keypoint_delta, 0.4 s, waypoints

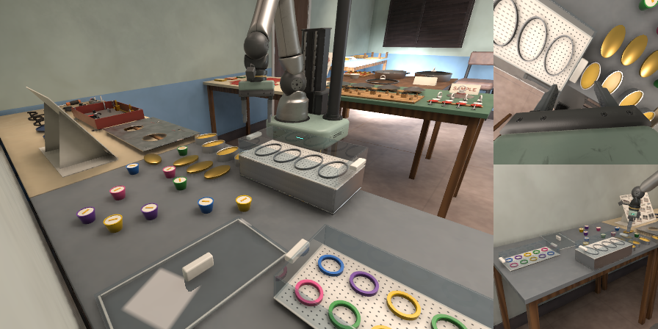R 25 241 850, -2 99 -14, -99 0 14, 70. Base. Camera 405, -2 43 90, 100 4 0

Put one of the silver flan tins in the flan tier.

R421525530483502488512501563
